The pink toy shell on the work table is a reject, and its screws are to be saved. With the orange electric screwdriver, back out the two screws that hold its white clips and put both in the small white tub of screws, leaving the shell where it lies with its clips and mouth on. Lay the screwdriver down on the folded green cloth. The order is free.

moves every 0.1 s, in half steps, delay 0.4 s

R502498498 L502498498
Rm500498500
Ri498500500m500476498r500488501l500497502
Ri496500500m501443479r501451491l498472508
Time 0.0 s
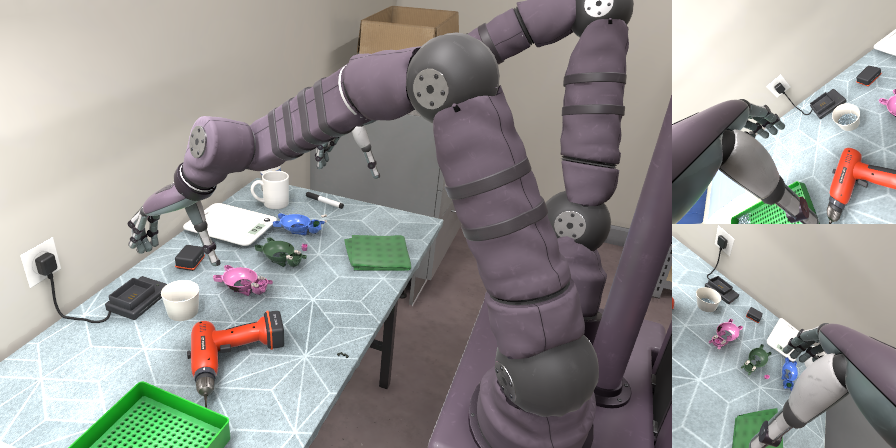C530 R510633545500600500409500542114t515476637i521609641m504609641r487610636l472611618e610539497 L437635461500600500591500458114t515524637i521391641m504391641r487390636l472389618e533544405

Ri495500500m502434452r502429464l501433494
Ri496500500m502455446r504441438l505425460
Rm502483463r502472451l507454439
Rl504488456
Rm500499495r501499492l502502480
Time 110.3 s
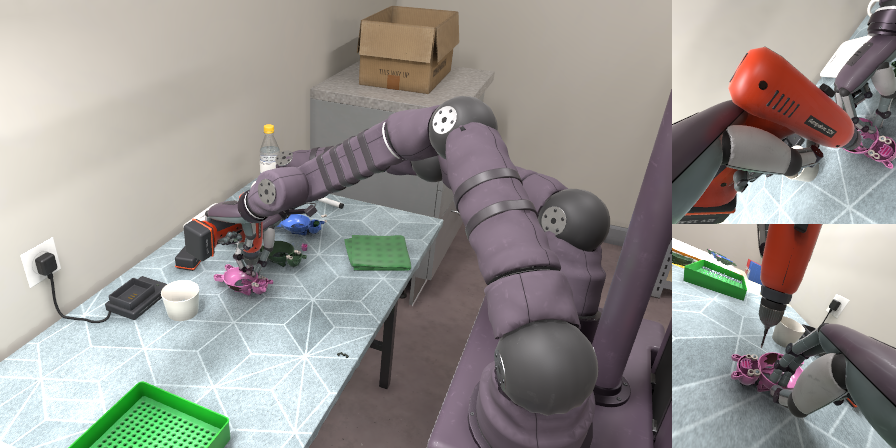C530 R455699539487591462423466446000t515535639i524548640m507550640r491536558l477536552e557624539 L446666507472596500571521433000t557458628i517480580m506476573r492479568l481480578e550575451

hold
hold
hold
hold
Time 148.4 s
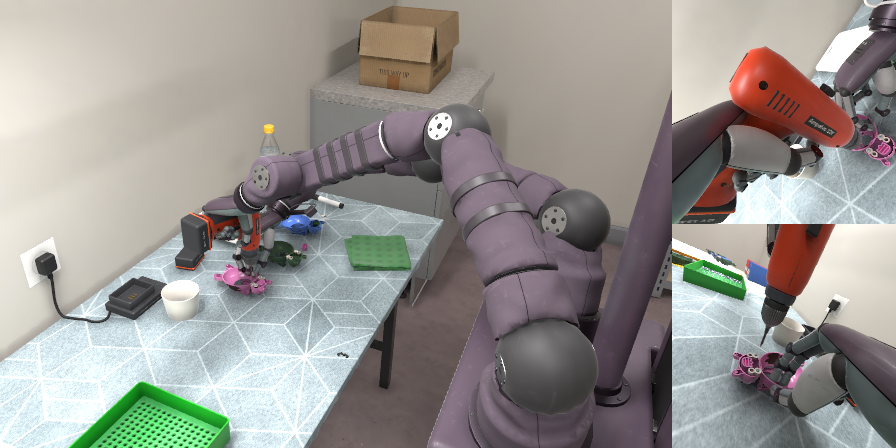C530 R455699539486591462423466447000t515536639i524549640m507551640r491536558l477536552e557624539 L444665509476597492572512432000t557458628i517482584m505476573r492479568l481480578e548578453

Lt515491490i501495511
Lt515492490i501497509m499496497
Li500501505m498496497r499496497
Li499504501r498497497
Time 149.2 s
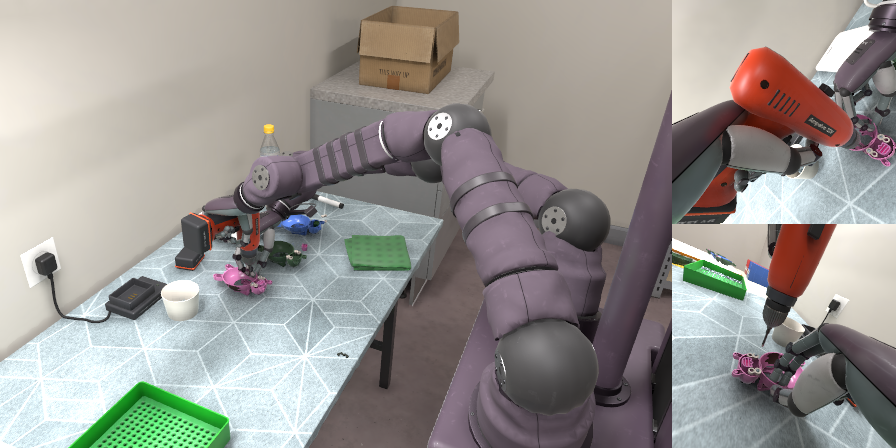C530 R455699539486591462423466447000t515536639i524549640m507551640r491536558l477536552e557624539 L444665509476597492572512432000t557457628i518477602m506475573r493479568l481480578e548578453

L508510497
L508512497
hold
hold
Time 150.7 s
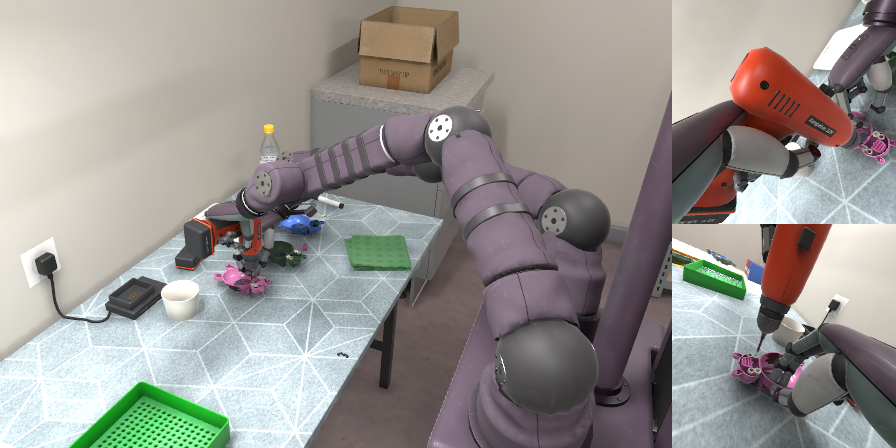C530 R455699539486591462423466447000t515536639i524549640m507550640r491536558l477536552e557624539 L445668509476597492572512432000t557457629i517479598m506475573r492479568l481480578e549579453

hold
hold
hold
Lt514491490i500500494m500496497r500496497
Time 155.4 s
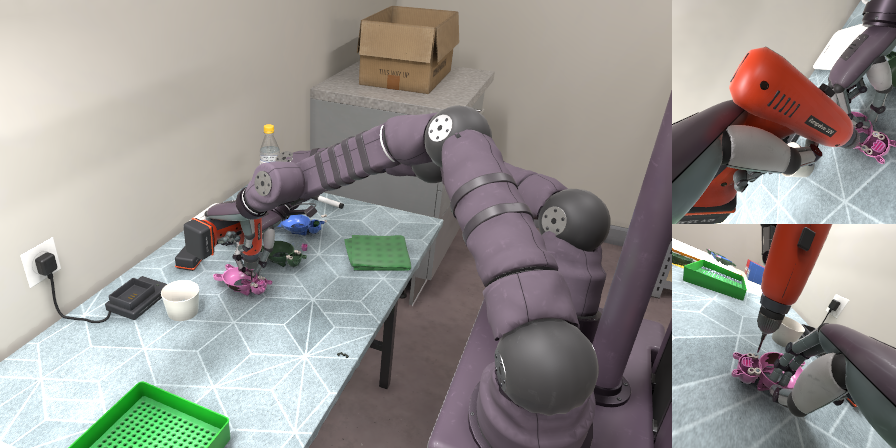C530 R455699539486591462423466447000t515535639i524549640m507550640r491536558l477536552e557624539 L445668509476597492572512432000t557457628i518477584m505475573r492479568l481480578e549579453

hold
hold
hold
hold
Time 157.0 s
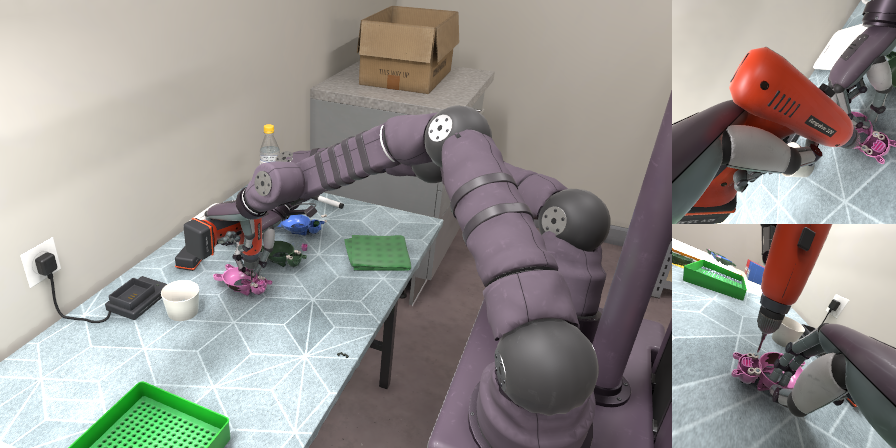C530 R455699539486591462423466447000t515535639i524549640m507550640r491536558l477536552e557624539 L445668509476597492572512432000t557457628i518477584m505475573r492479568l481480578e549579453

L504496497
hold
hold
hold
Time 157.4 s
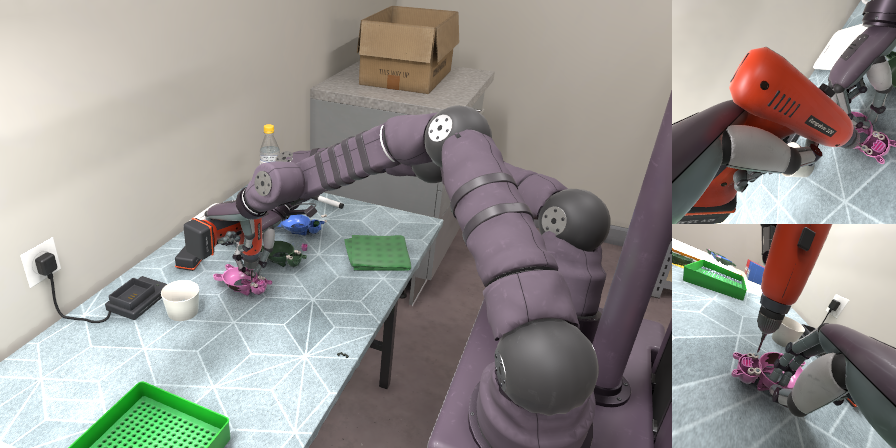C530 R455699539486591462423466447000t516535639i524549640m507550640r491536558l477536552e557624539 L445668509476597492572512432000t557457628i518477584m505475573r492479568l481480578e549579453

hold
hold
hold
hold
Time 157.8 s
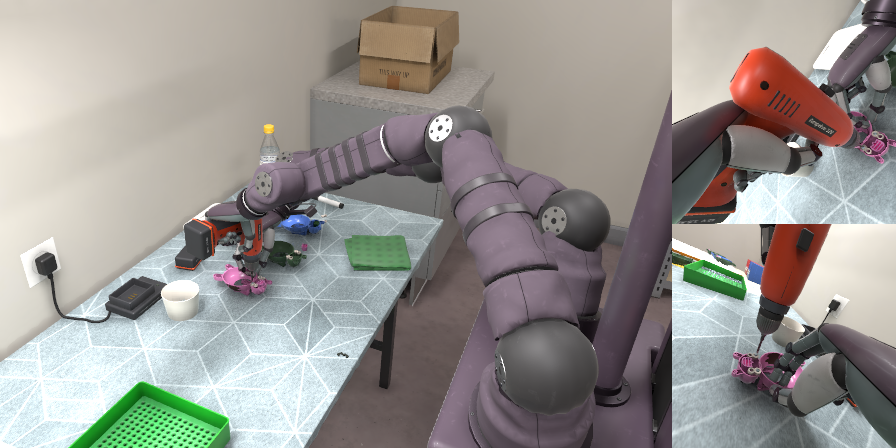C530 R455699539486591462423466447000t516535639i524549640m507550640r491536558l477536552e557624539 L446668509476597492572512432000t557457628i518477584m505475573r492479568l481480578e549579453

hold
hold
hold
hold
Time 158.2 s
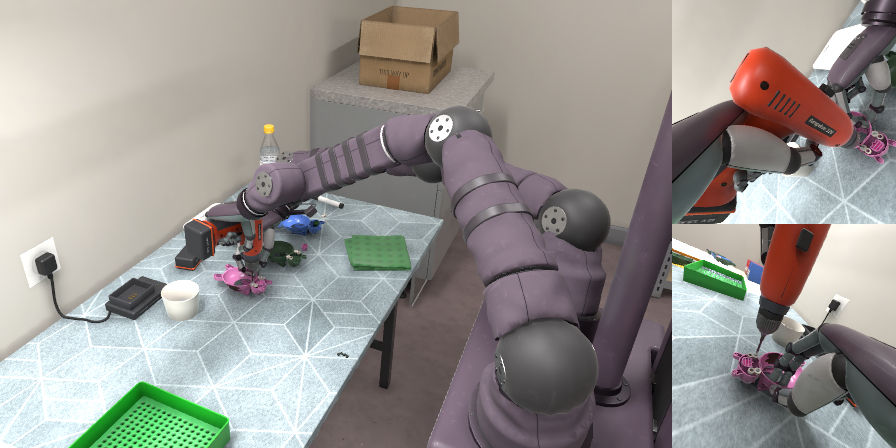C530 R455699539486591462423466447000t516535639i524549640m507550640r491536558l477536552e557624539 L446668509476597492572512432000t557457628i518477584m505475573r492479568l481480578e549579453

hold
hold
hold
hold
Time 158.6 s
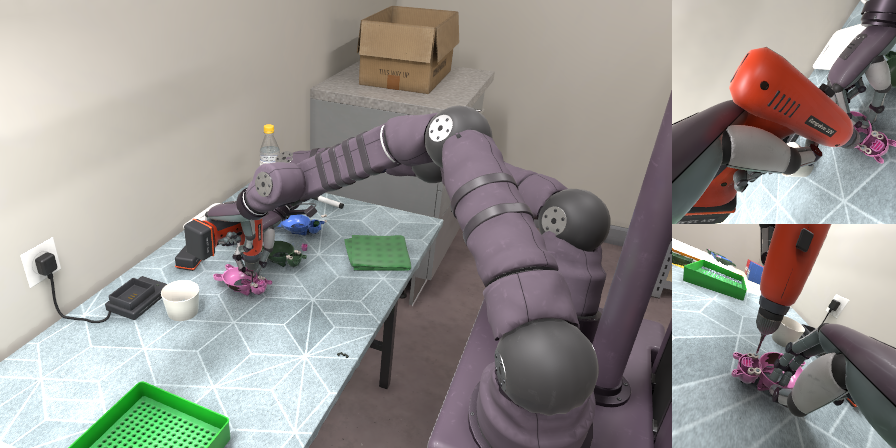C530 R455699539486591462423466447000t516535639i524549640m507550640r491536558l477536552e557624539 L446668509476597492572512432000t557457628i518477584m505475573r492479568l481480578e549579453

hold
hold
hold
hold
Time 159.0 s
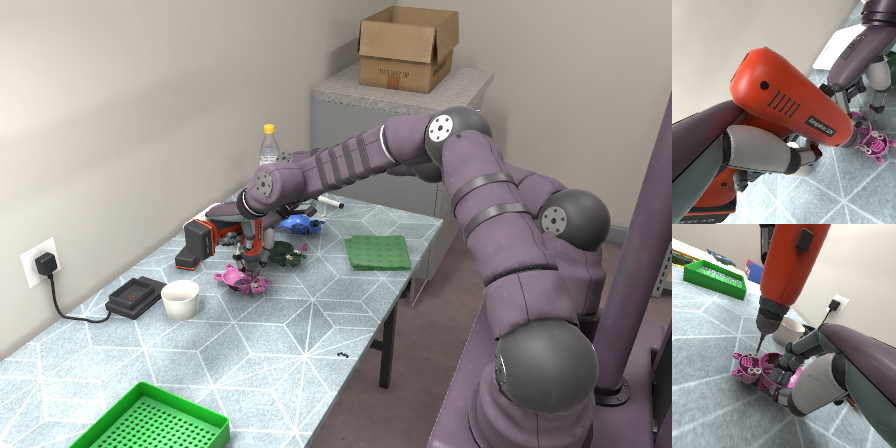C530 R455699539486591462423466447000t516535639i524549640m507550640r491536558l477536552e557624539 L446668509476597492572512432000t557457628i518477584m505475573r492479568l481480578e549579453

hold
hold
hold
hold
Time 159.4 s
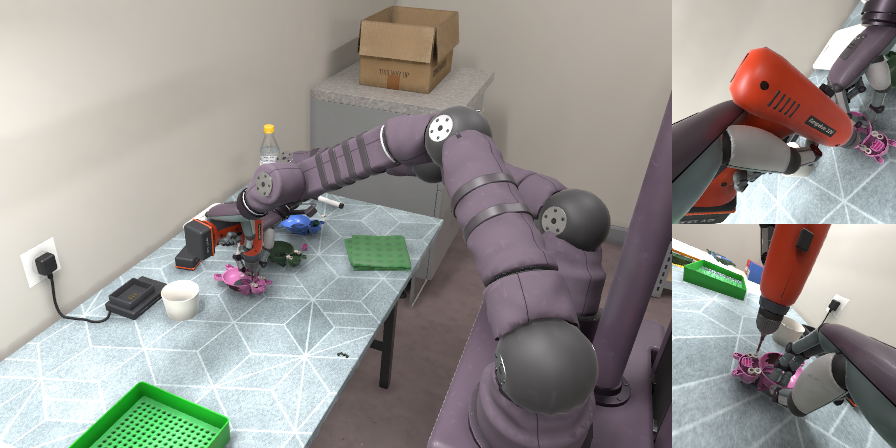C530 R455699539486591462423466447000t516535639i524549640m507550640r491536558l477536552e557624539 L446668509476597492572512432000t557457628i518477584m505475573r492479568l481480578e549579453

L502492498
L504492497
hold
hold
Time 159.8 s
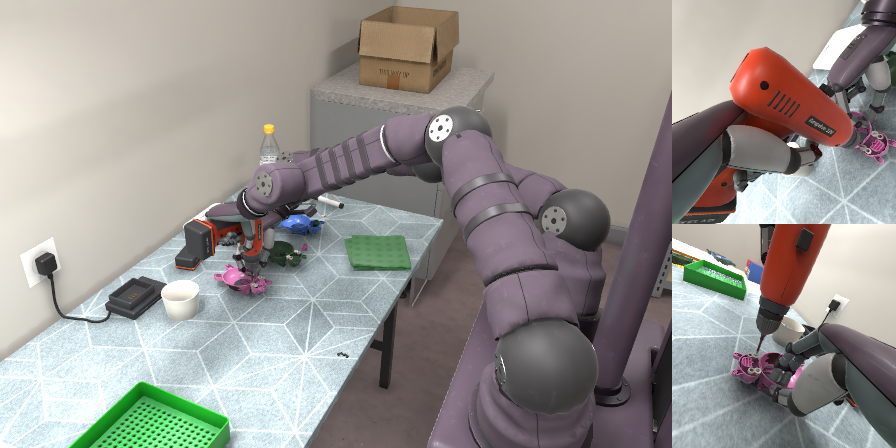C530 R455699539486591462423466447000t516535639i524549640m507550640r491536558l477536552e557624539 L446668509476597492572512432000t557457628i518477584m505475573r492479568l481480578e549579453

hold
hold
hold
hold
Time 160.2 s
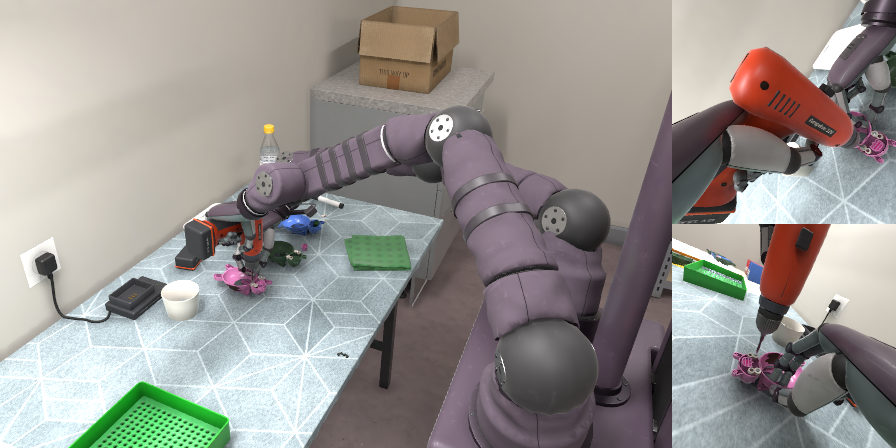C530 R455699539486591462423466447000t516535639i524549640m507550640r491536558l477536552e557624539 L446668509476597492572512432000t557457628i518477584m505475573r492479568l481480578e549579453

hold
hold
hold
hold
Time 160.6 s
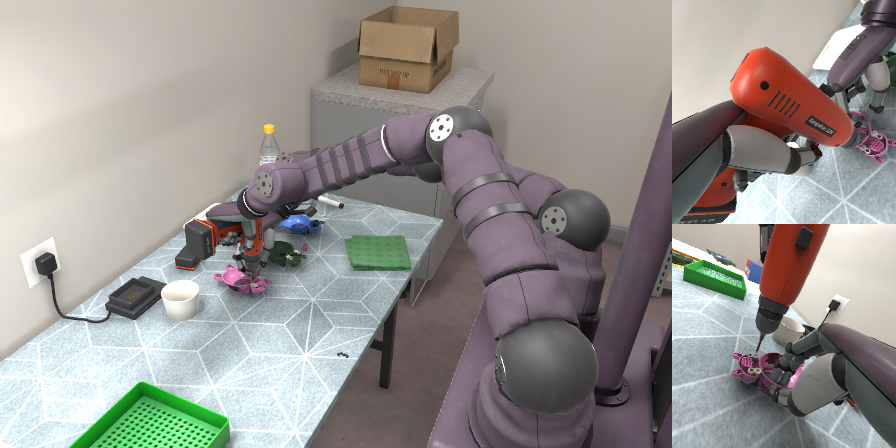C530 R455699539486591462423466447000t516535639i524549640m507550640r491536558l477536552e557624539 L446668509476597492572512432000t557457628i518477584m505475573r492479568l481480578e549579453

hold
hold
hold
hold
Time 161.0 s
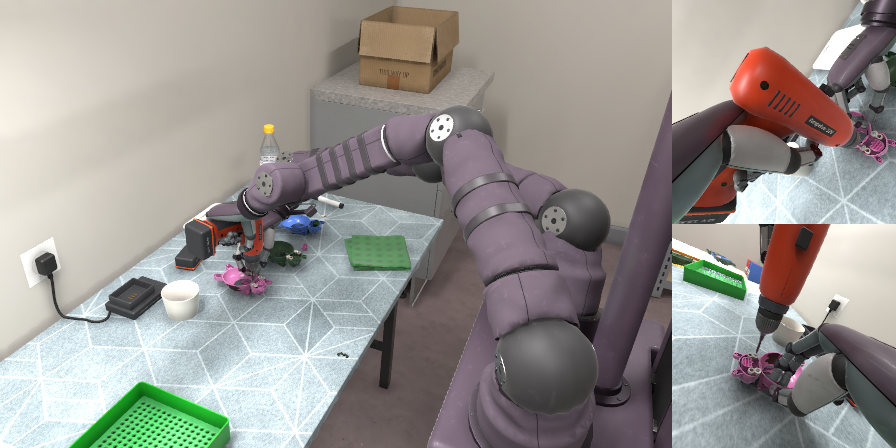C530 R455699539486591462423466447000t516535639i524549640m507550640r491536558l477536552e557624539 L446668509476597492572512432000t557457628i518477584m505475573r492479568l481480578e549579453

hold
hold
hold
L500494498
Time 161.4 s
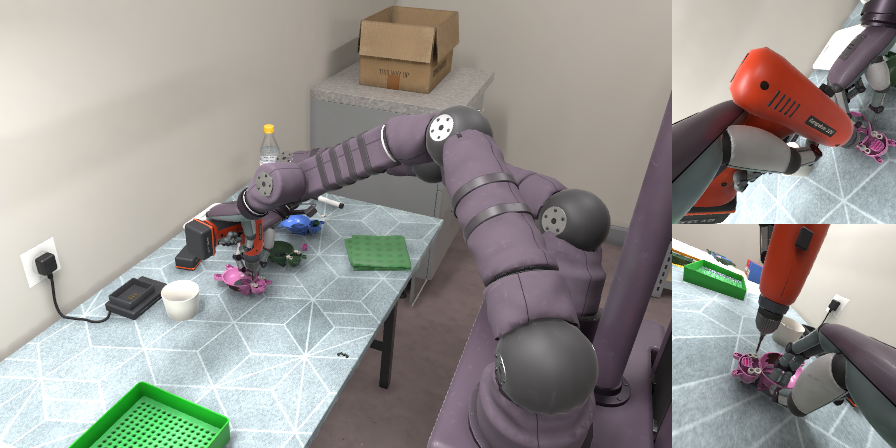C530 R455699539486591462423466447000t516535639i524549640m507550640r491536558l477536552e557624539 L446668509476597492572512432000t557457628i518477584m505475573r492479568l481480578e549579453

L500496498
L500500498
L501502496
L501502494
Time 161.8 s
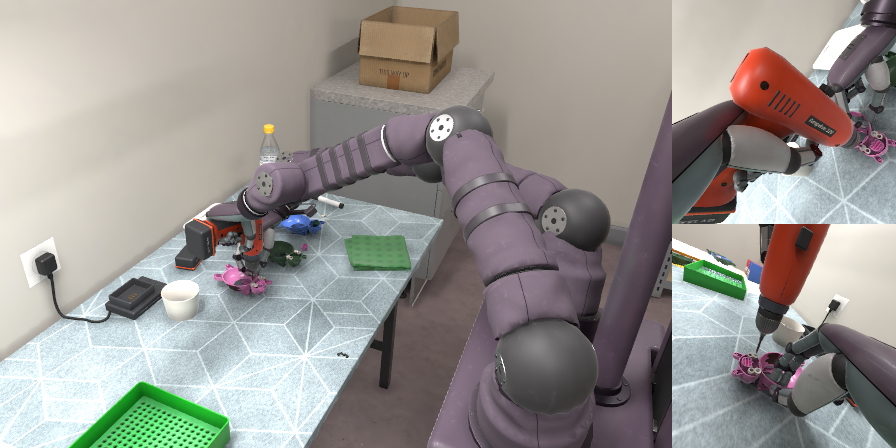C530 R455699539486591462423466447000t516535639i524549640m507550640r491536558l477536552e557624539 L446668509476597492572512432000t557457628i518477584m505475573r492479568l481480578e549579453

L501496494
L501494496
L502492498
hold
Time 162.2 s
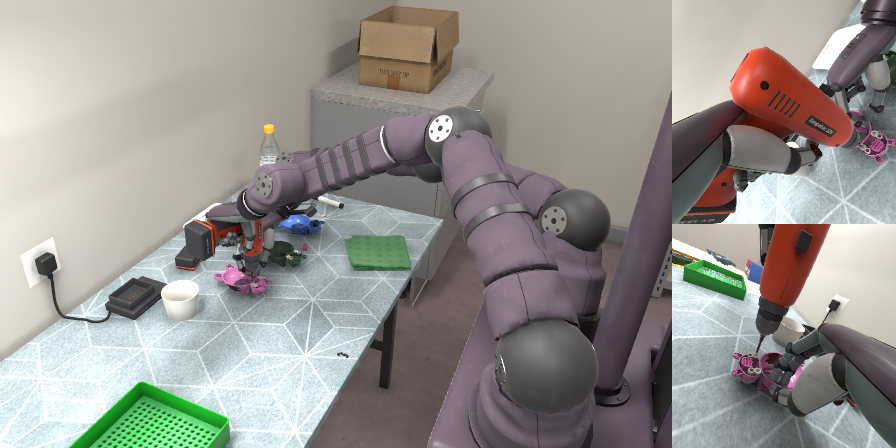C530 R455699539486591462423466447000t516535639i524549640m507550640r491536558l477536552e557624539 L446669509476597492572512432000t557457628i518477584m505475573r492479568l481480578e549579453

L502492500
L502492500
hold
L502492500
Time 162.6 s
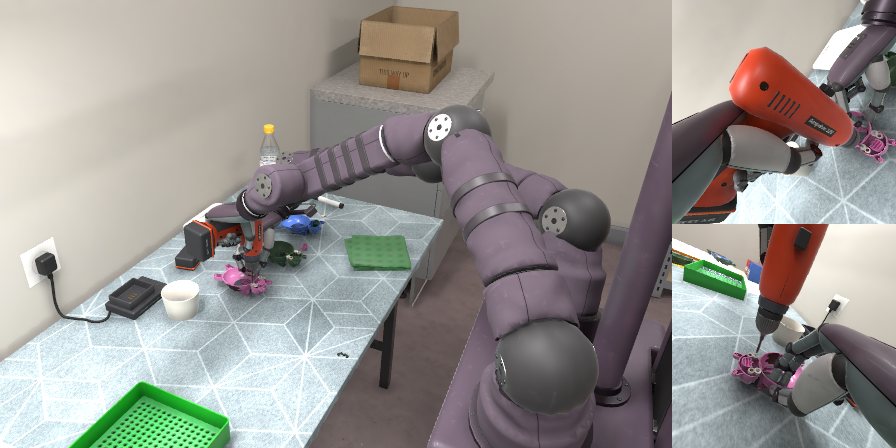C530 R455699539486591462423466447000t516535639i524549640m507550640r491536558l477536552e557625539 L446669508477597493572513432000t557456628i518477584m505475573r492479568l481480578e548578453

L502490500
L502486500
L502482498
L502480498
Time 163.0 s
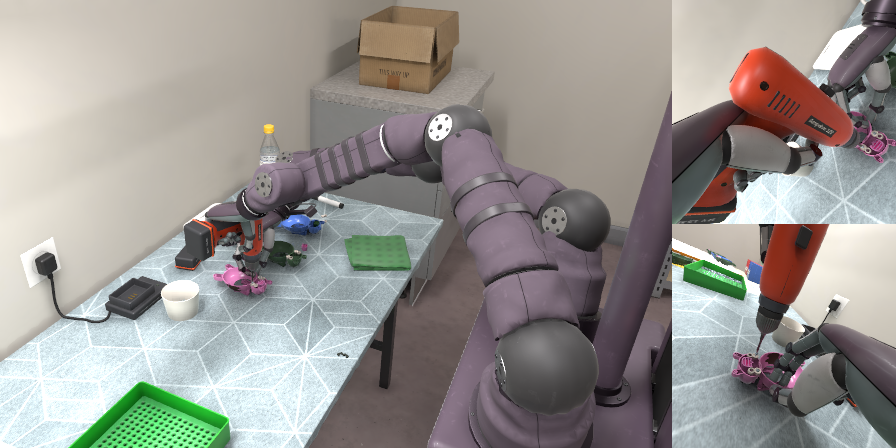C530 R455699539486591462423466447000t516535639i524549640m507550640r491536558l477536552e557625539 L446668508477597493572512432000t557457628i518477584m505475573r492479568l481480578e548578453

L502476498
L502476498
L502478498
hold
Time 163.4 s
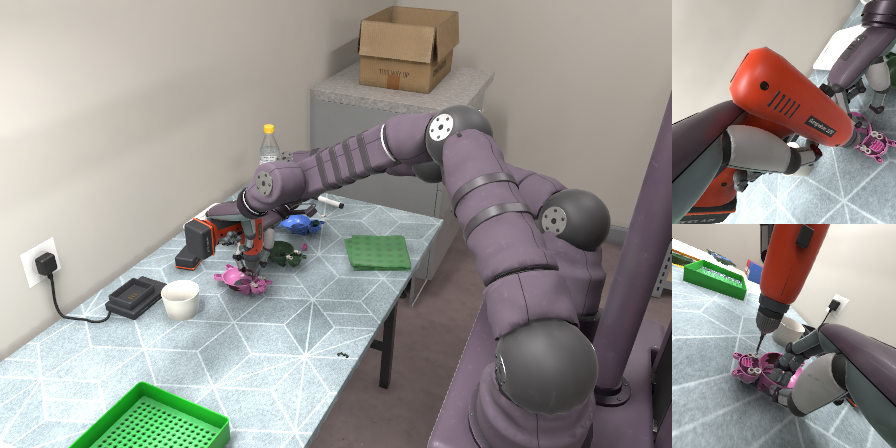C530 R455699539486591461423466447000t516535639i524549640m507550640r491536558l477536552e557625539 L446668509476597492572512432000t557457628i518477584m505475573r492479568l481480578e549579453

hold
hold
hold
hold
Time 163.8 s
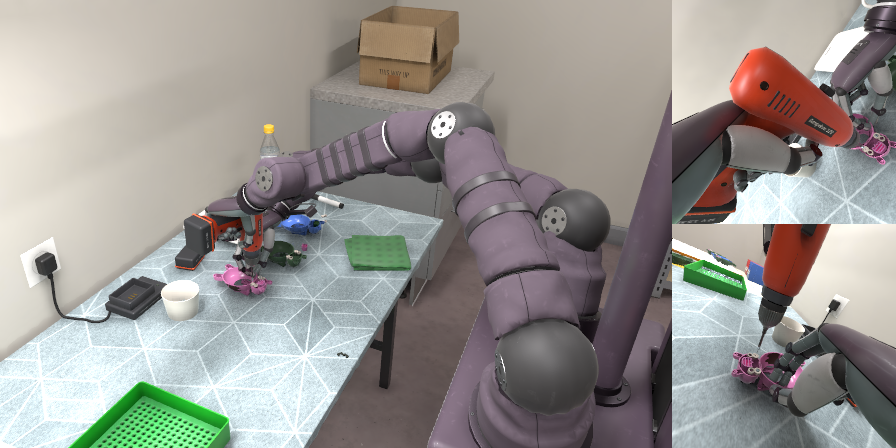C530 R455699539486591462423466447000t516535639i524549640m507550640r491536558l477536552e557624539 L446665508476597492572512432000t557457628i518477584m505475573r492479568l481480578e549577452

hold
hold
hold
hold
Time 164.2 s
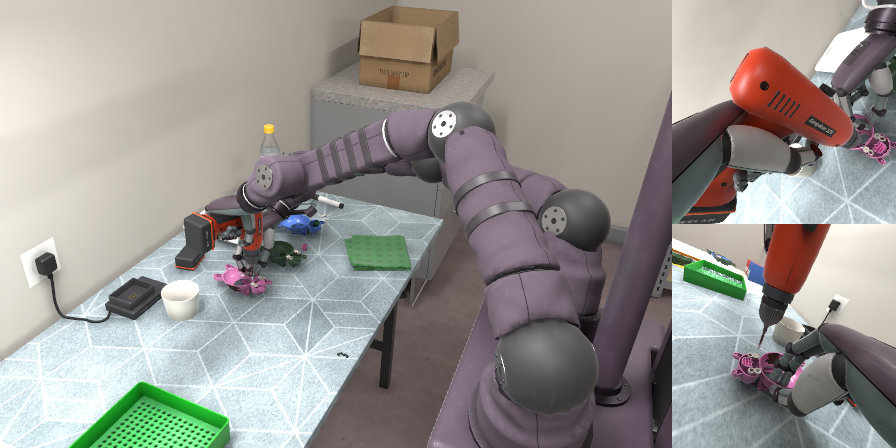C530 R455699539486591462423466447000t516535639i524549640m507550640r491536558l477536552e557624539 L446665508476597492572512432000t557457628i518477584m505475573r492479568l481480578e549577452

hold
hold
hold
hold
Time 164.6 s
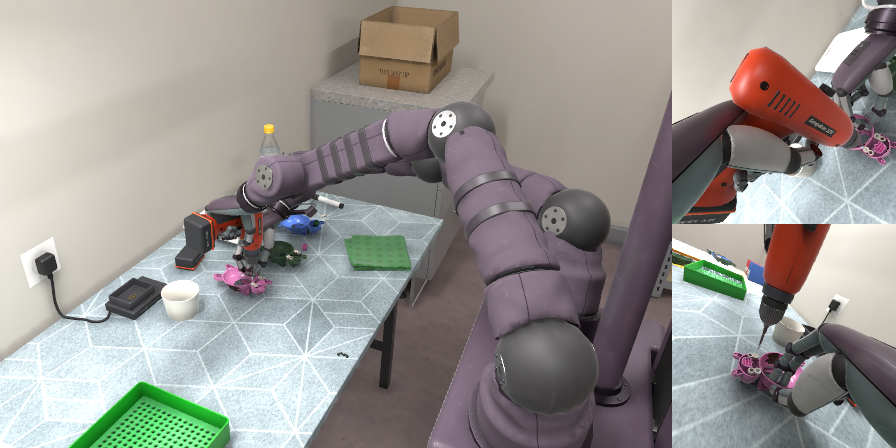C530 R455699539486591462423466447000t516535639i524549640m507550640r491536558l477536552e557624539 L446665508476597492572512432000t557457628i518477584m505475573r492479568l481480578e549577452

hold
hold
hold
hold
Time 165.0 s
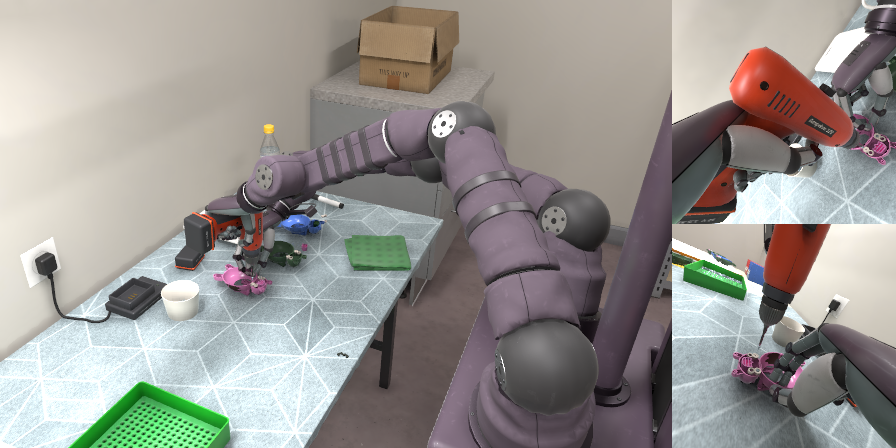C530 R455699539486591462423466447000t516535639i524549640m507550640r491536558l477536552e557624539 L446665508476597492572512432000t557457628i518477584m505475573r492479568l481480578e549577452

hold
hold
hold
hold
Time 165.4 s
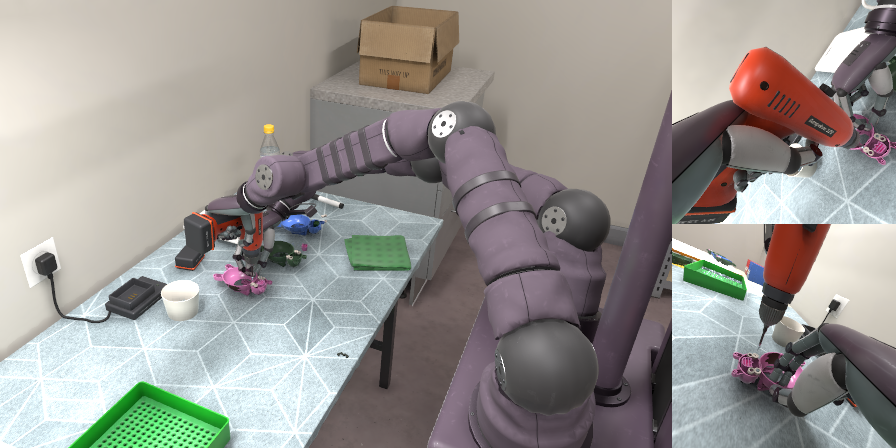C530 R455699539486591462423466447000t516535639i524549640m507550640r491536558l477536552e557624539 L446665508476597492572512432000t557457628i518477584m505475573r492479568l481480578e549577452

hold
hold
hold
hold
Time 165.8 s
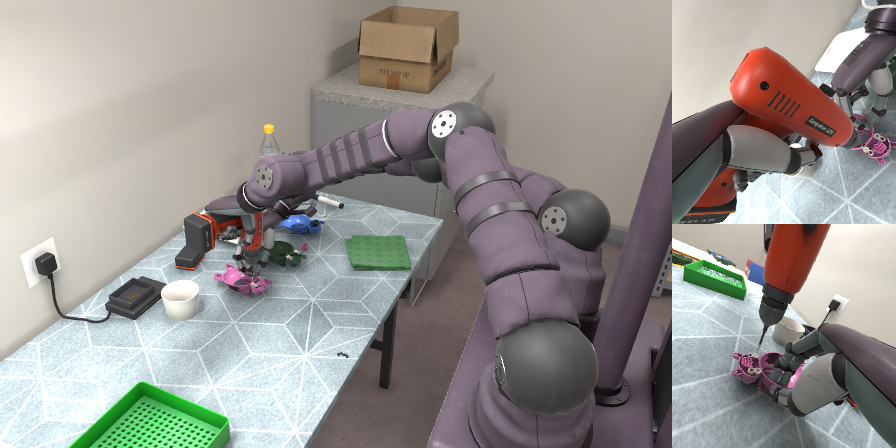C530 R455699539486591462423466447000t516535639i524549640m507550640r491536558l477536552e557624539 L446665508476597492572512432000t557457628i518477584m505475573r492479568l481480578e549577452

hold
hold
Rt503524490i496490496m498485491
hold
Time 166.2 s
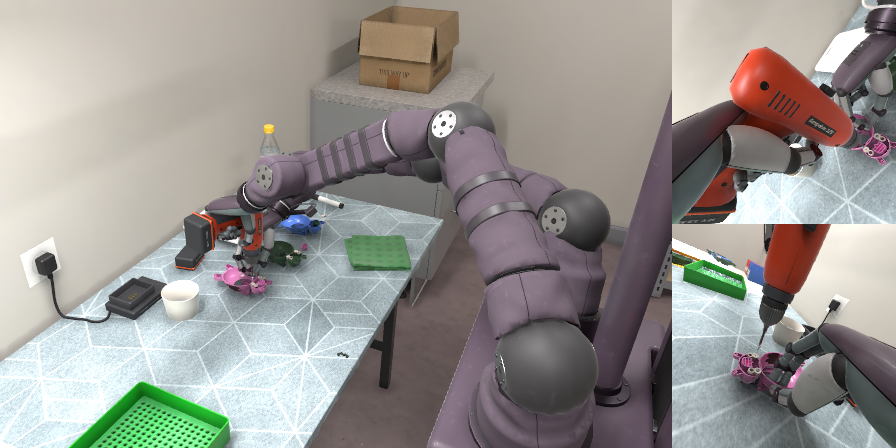C530 R455699539486591462423466447000t516535639i524549640m507550640r491536558l477536552e557624539 L446665508476597492572512432000t557457628i518477584m505475573r492479568l481480578e549577452

hold
hold
hold
hold
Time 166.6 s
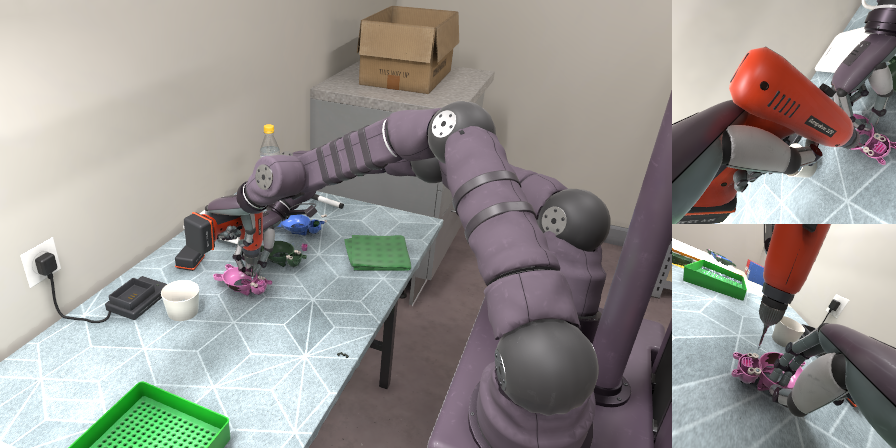C530 R455699539487591461423466446000t516535639i524549640m506551640r491536558l477536552e557624539 L446665508476597492572512432000t557457628i518477584m505475573r492479568l481480578e549577452

hold
hold
hold
Li500500506m501496496r500497496
